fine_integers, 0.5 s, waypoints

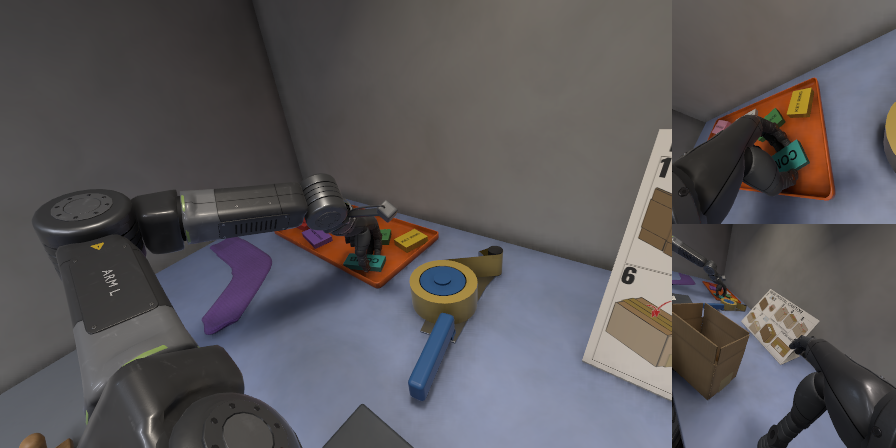R 384 -401 1039, 0 42 -91, 61 72 33, 96, tips 14 -27 114, 21 121 114, 4 121 116, -13 122 112, -28 116 93. L 389 591 822, 0 0 -100, -76 -65 0, 34, tips 16 -23 124, 23 -72 126, 5 -72 125, -9 -40 58, -21 -40 53. Base. Head 64 24. Camera 154 83 1236, 29 82 -49, 88 -43 -21
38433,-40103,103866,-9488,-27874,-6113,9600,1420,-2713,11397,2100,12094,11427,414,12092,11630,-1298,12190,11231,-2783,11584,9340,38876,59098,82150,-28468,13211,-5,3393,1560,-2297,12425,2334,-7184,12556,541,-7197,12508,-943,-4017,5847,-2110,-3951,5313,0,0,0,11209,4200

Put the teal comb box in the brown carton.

38440,-40096,103862,-9487,-27867,-6111,9600,1542,-2747,11357,2103,12078,11435,420,12093,11626,-1288,12124,11203,-2877,11740,9138,38910,58843,86239,-28418,13337,-1,1947,1839,-5444,11321,2165,-5409,12075,514,-5551,11918,-1044,-4170,5650,-2158,-4190,5067,-8,-10,-3,11206,4201
